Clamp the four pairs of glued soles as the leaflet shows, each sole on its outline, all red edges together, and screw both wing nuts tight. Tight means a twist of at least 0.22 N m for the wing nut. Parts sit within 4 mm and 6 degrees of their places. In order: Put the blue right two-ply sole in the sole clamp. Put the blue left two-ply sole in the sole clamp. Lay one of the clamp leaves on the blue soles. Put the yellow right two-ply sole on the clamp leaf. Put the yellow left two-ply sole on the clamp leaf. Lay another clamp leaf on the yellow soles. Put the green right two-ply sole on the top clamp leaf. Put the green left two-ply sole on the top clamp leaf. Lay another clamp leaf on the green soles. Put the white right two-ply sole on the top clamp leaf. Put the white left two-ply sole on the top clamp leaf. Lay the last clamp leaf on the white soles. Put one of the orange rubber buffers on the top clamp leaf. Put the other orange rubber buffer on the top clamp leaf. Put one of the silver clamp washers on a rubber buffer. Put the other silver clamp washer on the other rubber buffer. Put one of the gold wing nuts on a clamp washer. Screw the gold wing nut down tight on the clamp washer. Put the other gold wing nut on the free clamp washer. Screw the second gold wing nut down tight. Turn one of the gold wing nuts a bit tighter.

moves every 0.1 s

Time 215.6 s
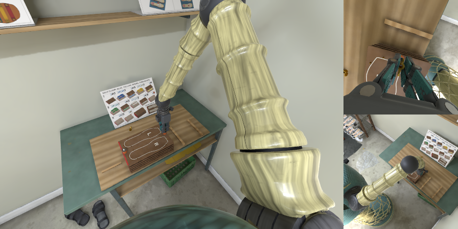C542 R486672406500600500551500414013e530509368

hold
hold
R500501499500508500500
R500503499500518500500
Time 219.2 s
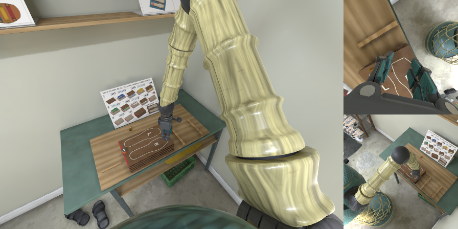C542 R488670393500600501476501403046e513500359

R460500508e479508499
R461500513e482510501
R475500518500500500500e493510505
R491500523
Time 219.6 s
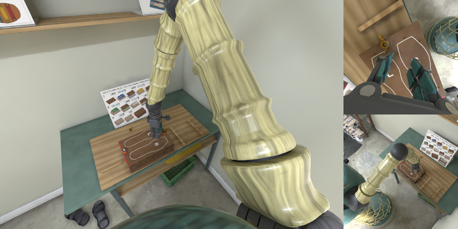C542 R474670398501600500476500403046e507503359

R504500524
R513500521
R524500511
R535499500
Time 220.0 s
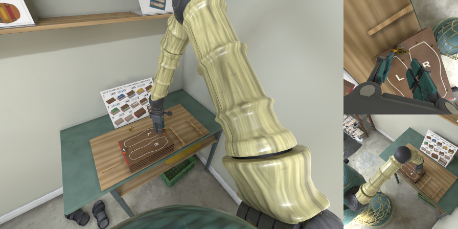C542 R479670406500600500476500403045e513505362

R540499491
R539499486e523491499
R525500481
R509500477
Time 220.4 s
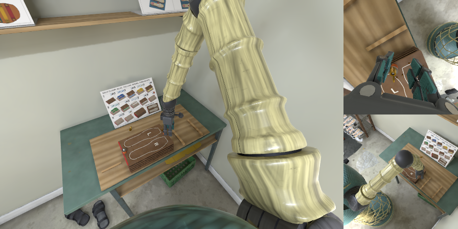C542 R494670400500600500476500403046e521502362

R495500476
R486500478
R475500488
R465500500
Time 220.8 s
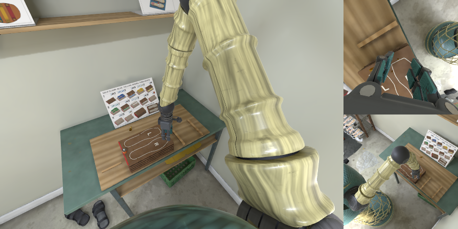C542 R489670393500600501475501403046e513500359

R459501508
R460500513e485510502
R475499518
R492499523
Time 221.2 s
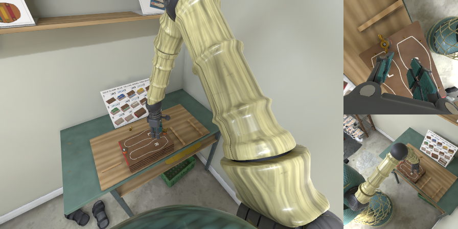C542 R474670398501600500476500403046e507503359

R505500524
R513500521
R524500511
R532500501
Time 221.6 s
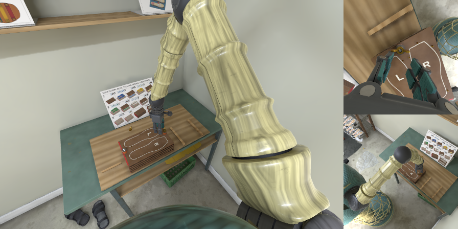C542 R479670406500600500476500403045e513505362

R524500497
R511500498
hold
hold
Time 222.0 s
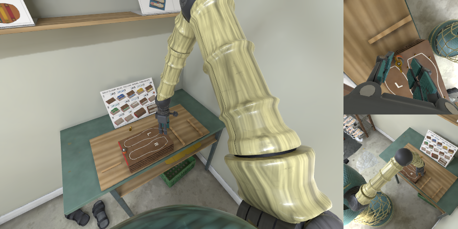C542 R486671405500600500476500403046e516504363

R499499499
hold
hold
hold
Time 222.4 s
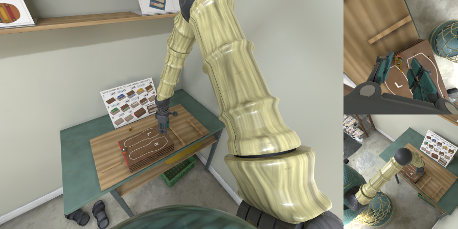C542 R486670405500600500476500403046e516504363

R499499500
hold
hold
hold
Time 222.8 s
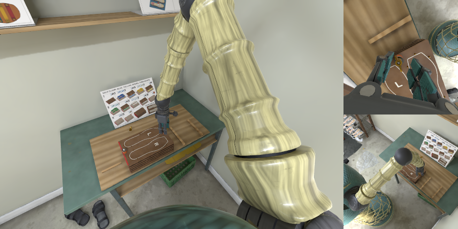C542 R486670405500600500476500403046e516504362

R516500494e513497501
R530500487
R525500480
R510500477
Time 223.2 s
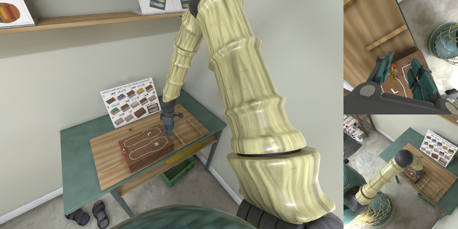C542 R494670400500600500476500403046e520502362

R495500476
R486499478
R475499488
R465500500
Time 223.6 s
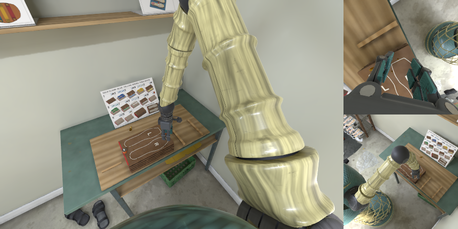C542 R489670392500600501475501403046e513500359

R460501508e482508501
R461501513
R475500519
R491499523
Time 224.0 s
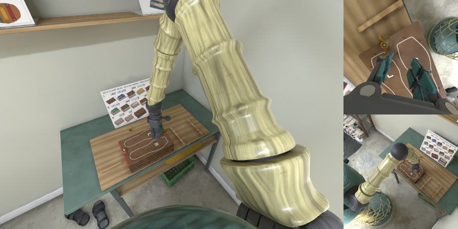C542 R474671398501600500476500403046e506504359

R504499524
R513500522
R525500511
R533500500
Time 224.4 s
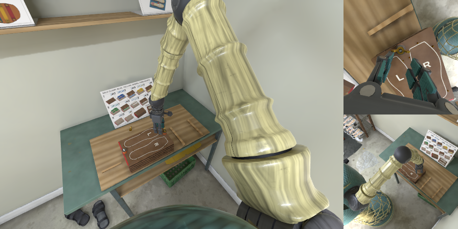C542 R480671406500600500476500403045e513506362

R524500496
R511499498e508499501
hold
hold
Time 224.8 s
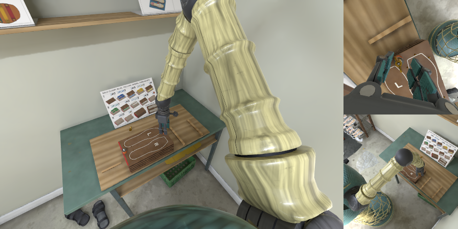C542 R486671405500600500476500403046e517505363

hold
hold
R500495500
R499490500
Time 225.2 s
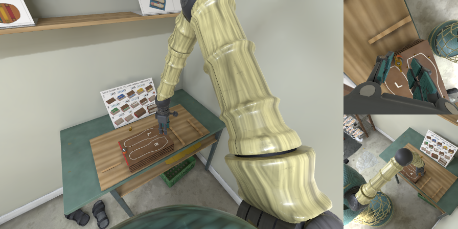C542 R486670405500600500476500403046e517504363

R498484500
R497480500500499500500
R490483503500493500500
R480490507500485500496
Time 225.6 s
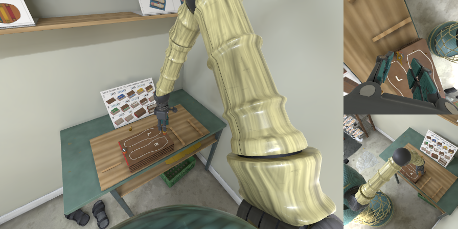C542 R484663406500600501480501402046e518499360

R466498514500476500500e500513509
R455504519500469500500e498523516
R451507520500465500500e495529518
R450507520500464500500e492531517
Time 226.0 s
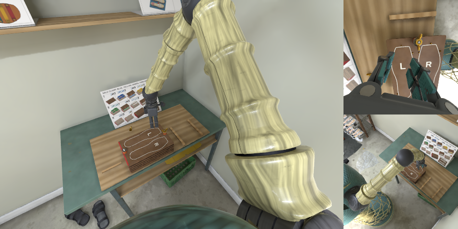C542 R466663413500600500524500403042e517508365

R449506520500464501500e492534517
R449506520500464501500e491535516
R448507520501464501500e489537515
R449508520501465501500
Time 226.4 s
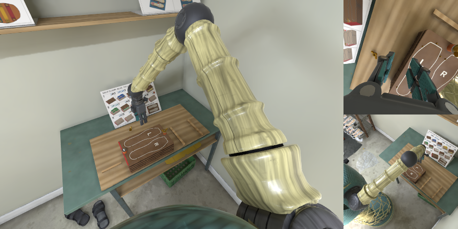C542 R444666423500600500571500429042e513524372

R450508519500465501500
R452509518501466501500
R459514515501471501500
R468520512501478501500e482539505
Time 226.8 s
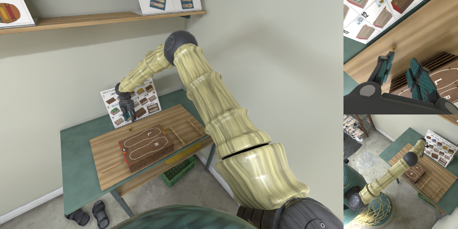C542 R424671431500600500596499472042e504541376

R480529507501486501500e485536504
R490534504501493501500e489532503
R496530501
R499522499
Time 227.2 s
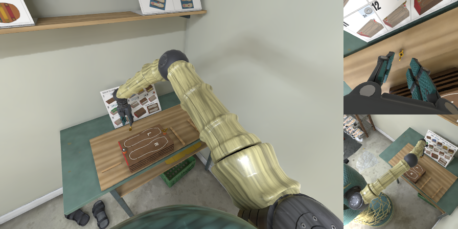C542 R418683434500600500599500485042e499555378

R500511499
hold
R500500500500500500500
hold
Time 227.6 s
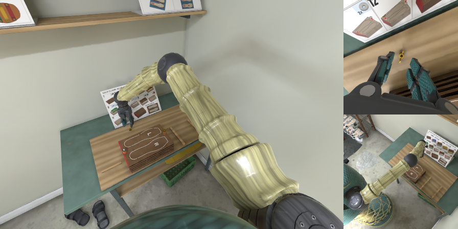C542 R418686434500600500599500485042e498557378

hold
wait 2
R501499500
R501500501
hold
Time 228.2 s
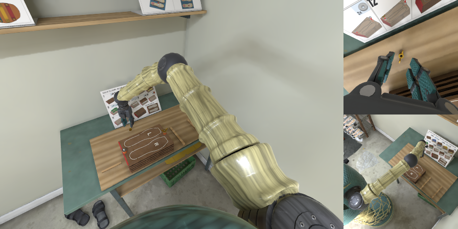C542 R419686434500600500599500485042e498557378

R499500499
hold
hold
R500508501500499500490
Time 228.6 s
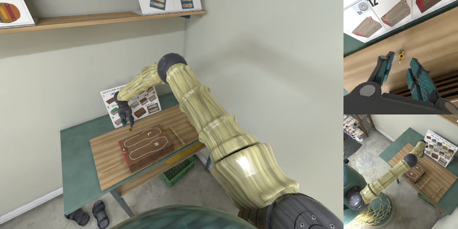C542 R419686434500600500599500485042e498557378

R500517502
R500525502500499500500
R500526502
R501523500
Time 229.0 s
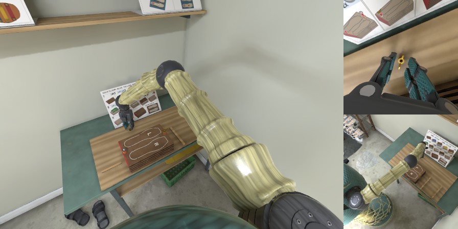C542 R419696434500600500599500487032e496565378

R500517500e499516501
R500512500
R500508500
R500504500
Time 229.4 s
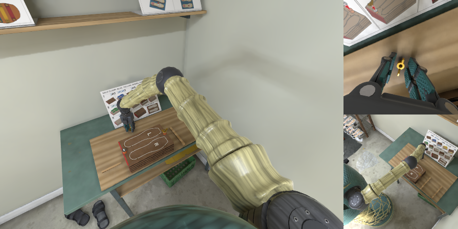C542 R419702435500600500599500487032e495571378

hold
R499503499500499500500
R499503499500499500478
hold
